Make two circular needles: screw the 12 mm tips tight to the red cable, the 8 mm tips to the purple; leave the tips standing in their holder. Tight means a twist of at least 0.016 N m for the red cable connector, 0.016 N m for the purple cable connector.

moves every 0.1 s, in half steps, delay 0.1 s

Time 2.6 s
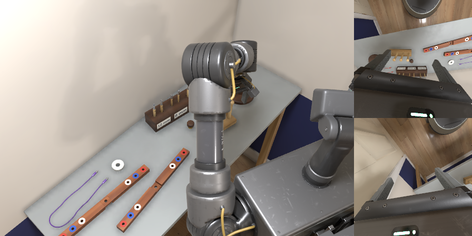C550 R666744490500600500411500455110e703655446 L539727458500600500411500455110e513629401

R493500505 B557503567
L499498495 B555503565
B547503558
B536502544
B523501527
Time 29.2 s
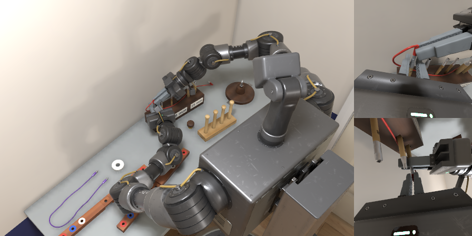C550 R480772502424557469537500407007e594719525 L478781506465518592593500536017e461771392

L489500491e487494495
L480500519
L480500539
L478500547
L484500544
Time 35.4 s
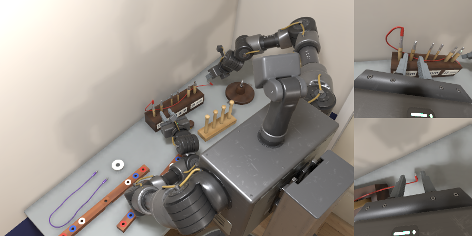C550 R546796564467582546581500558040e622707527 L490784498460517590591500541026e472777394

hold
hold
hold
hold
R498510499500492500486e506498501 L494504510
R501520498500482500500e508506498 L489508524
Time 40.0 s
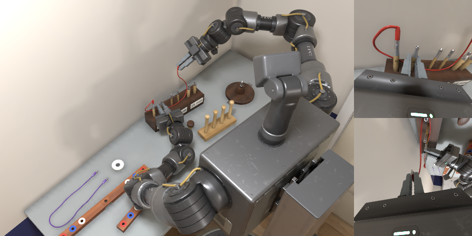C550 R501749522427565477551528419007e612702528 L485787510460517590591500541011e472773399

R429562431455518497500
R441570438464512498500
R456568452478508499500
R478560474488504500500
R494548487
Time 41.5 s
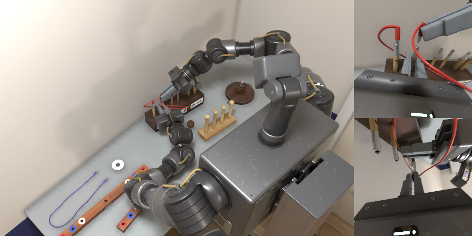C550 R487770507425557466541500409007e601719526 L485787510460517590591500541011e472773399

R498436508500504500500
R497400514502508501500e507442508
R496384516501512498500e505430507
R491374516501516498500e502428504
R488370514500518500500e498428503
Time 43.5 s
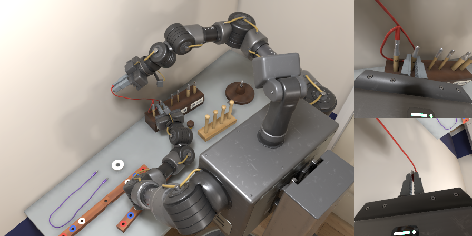C550 R446726475420558486517500401007e557690512 L485787510460517590591500541011e472773399

hold
hold
R498500496
R480506479
R458514457
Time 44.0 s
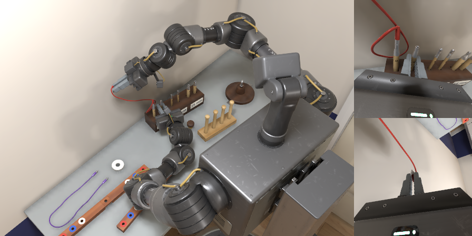C550 R446726475419558486517500401007e557690512 L485787510460517590591500541011e472773399

R433524432500498500500e432506450
R420528415
R413530406502498501500
R416530410502498501500
R421526416
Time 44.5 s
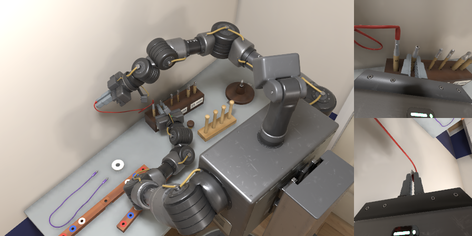C550 R431731459420558485518500402007e541693499 L485787510460517590591500541011e472774399

R433522427499498502500e436510422
R448518442
R465512461
R481506480
hold
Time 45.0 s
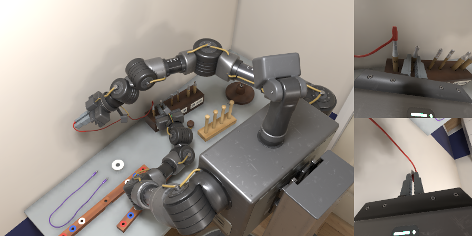C550 R415737442420557484520500402007e527696481 L485787510460517590591500541011e472773399

hold
hold
R500500500
hold
hold
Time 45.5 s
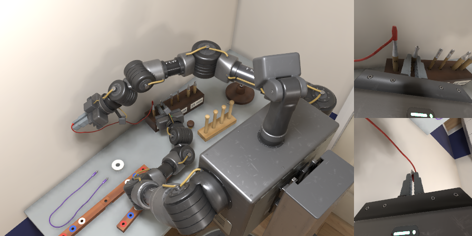C550 R414737441420557484520500402007e526696480 L485787510460517590591500541011e472773399

hold
hold
hold
hold
hold
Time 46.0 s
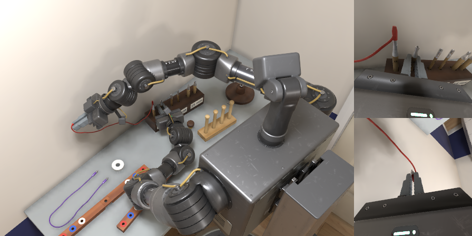C550 R414737441420557484520500402007e526696480 L485787510460517590591500541011e472773399

hold
hold
hold
hold
hold
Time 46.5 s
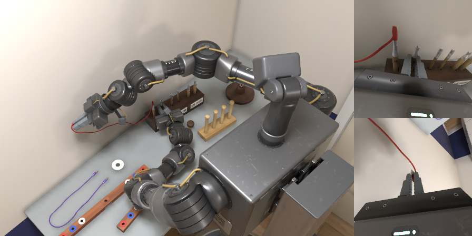C550 R414737441420557484520500402007e526696480 L485787510460517590591500541011e472773399

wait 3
R520504521500502500500
R542508547500506500500
R566514574500508500500e555508580
R577516588500510500500e566510586 L500500500
R584518594500512500500e578508589
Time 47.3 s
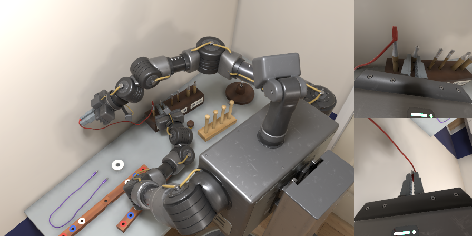C550 R421738449419557486516500401007e532697489 L485787510460517590591500541011e472773399

R584520594500512500500
R586520595500512500500
R586520595499512497500
R586518595499514497500e588510564
R586520595500512500500e595508559
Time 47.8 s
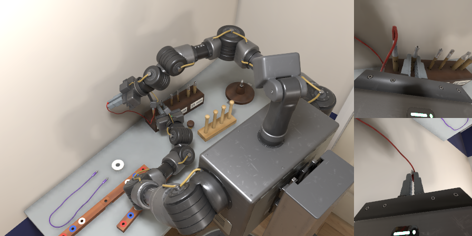C550 R442743473418557495506500400007e552701510 L485787510460517590591500541011e472773399

R586524591
R588530587500500500500
R590534579500490500500
R591546566500478500500e616530534
R592556553500464500500
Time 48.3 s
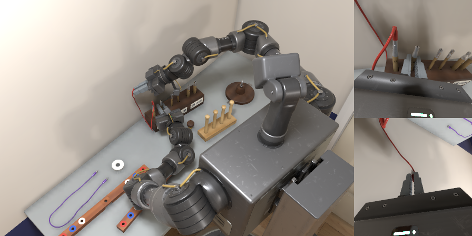C550 R466751497418557496505500400007e584708524 L485787510460517590591500541011e472774399

R590560545500456500500
R581562535500456500500
R566558526500462500500
R540552514500474500500
R519544506500486500500
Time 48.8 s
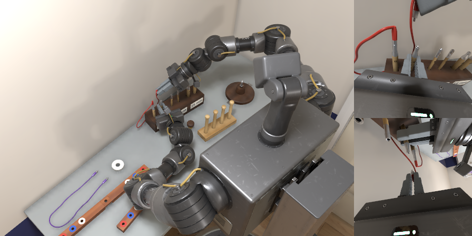C550 R486765507424557470537500407007e601714527 L485787510460517590591500541011e472773399

R503528499
hold
hold
hold
hold
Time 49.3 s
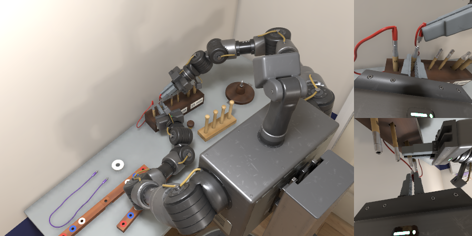C550 R487770507425557467541500409007e601716526 L485787510460517590591500541011e472773399

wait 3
R503502499
R504506498
R504510498
R501510498
R500510500
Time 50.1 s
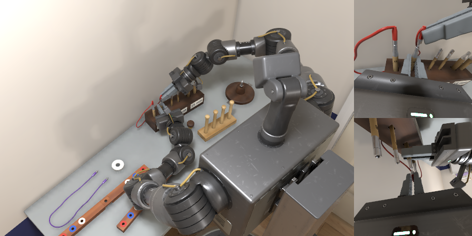C550 R487771507425557467541500409007e601717526 L485787510460517590591500541011e472773399

R500512500
R500508500
hold
R500502500499500497500
hold
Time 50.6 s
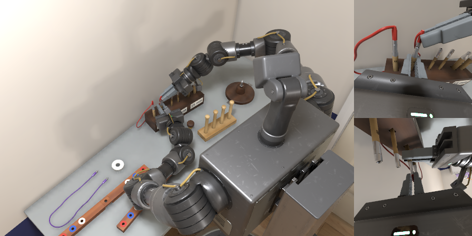C550 R487773507425557467541500409007e601718526 L485787510460518590591500541011e472773399

hold
L500498500500500500506
hold
hold
hold
L499498497
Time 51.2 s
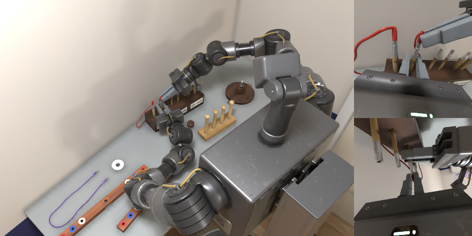C550 R487773507425557467541500409007e601718526 L485786510460518590591500541017e472773399

R500502500 L498484492
R499500502 L495468488
R499500502 L490470506
R499500502 L481484529
L477494544
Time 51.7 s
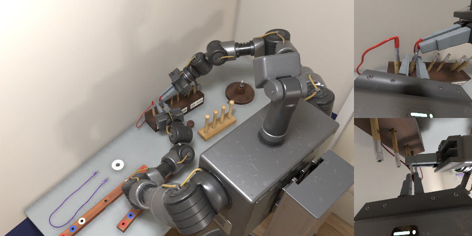C550 R487772507425557467541500409007e600718526 L484782510460518590592500540018e470771400

L477500544
L490500533
L506500517
R500498500 L518500492
L521502471
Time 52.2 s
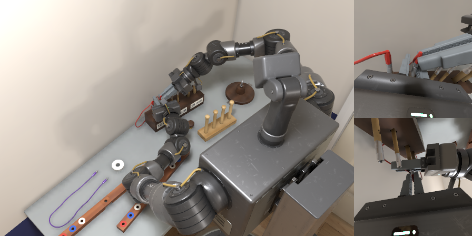C550 R487773507425557467541500409007e600717526 L482781518460518590591500541017e471769403

L521502455
L520500454
R498498499 L506500465
L491500483
L482502508
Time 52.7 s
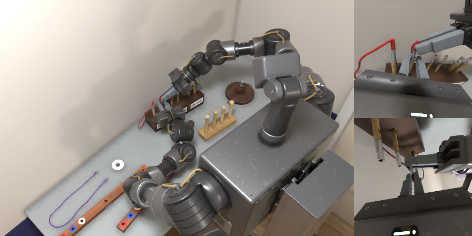C550 R487772507425558466541500409007e600717526 L486781509460518590591500540017e471772400

L478500531
R501500498500500500500 L475500543
L476498546
L490500533
L505498519
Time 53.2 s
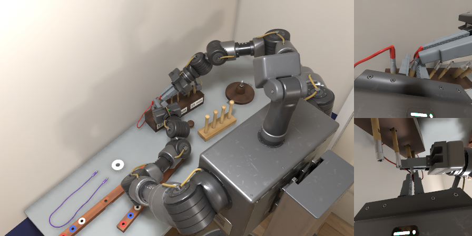C550 R487772507425557467540500408007e600718526 L481782517460518590591500540017e470770403

L518500492
L522500469
L521500455
L520500454
L508500466
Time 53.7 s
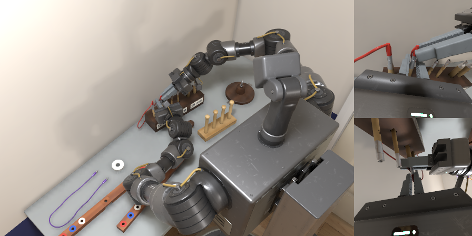C550 R487772507425558467541500409007e600717526 L485782512460518590591500540017e471772400

L492500482
L479500509
L478500531
L477500544
L476500546
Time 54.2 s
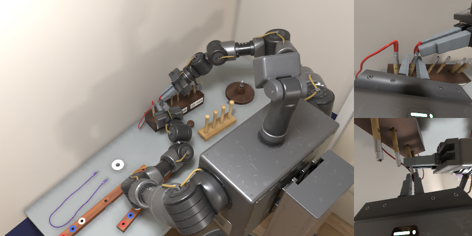C550 R487772507425557467540500409007e600717526 L483782512460518590592500540017e470771401

L490498533
L506498517
L518500492e504498505
L521500471
L520500456
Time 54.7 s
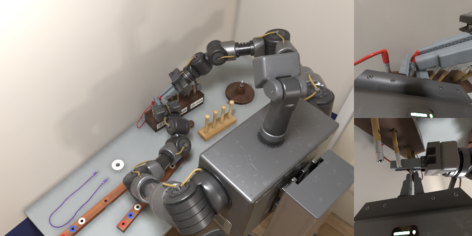C550 R487773507425558467541500409007e600717526 L483782517460518590591500541017e471769404

L521500455
L516500468
hold
hold
hold
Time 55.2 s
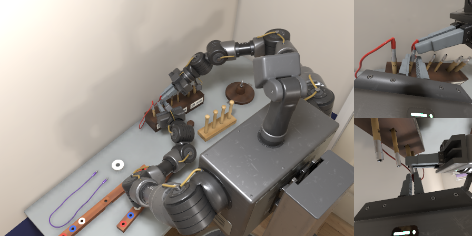C550 R487772507425558467541500409007e600717526 L486782509460518590591500541017e471771400

hold
L493500496
L484498496
L477498512
L477498533
